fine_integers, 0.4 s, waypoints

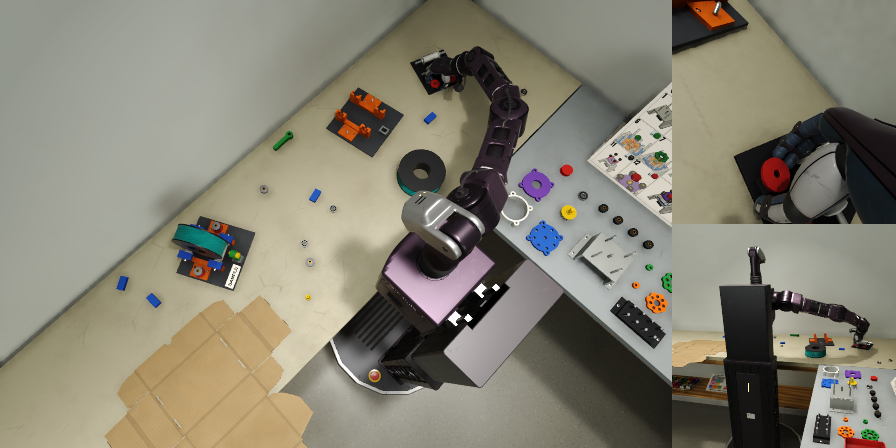R 443 -579 18, 0 0 -100, 99 15 0, 34, tips 13 13 105, 20 60 105, 5 60 105, -8 34 56, -18 33 50. Base. Camera 45 253 1305, 21 -20 -96, -70 -71 -1
44295,-57862,1818,20445,23815,-18,3405,1279,1339,10465,1975,6004,10501,516,6005,10536,-795,3403,5571,-1781,3279,5018,0,0,0

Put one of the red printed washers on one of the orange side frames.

44332,-57853,1788,20519,23908,62,3024,1305,1262,10404,1976,5327,10502,517,5742,10537,-797,3404,5579,-1768,3279,5026,66,-63,-2
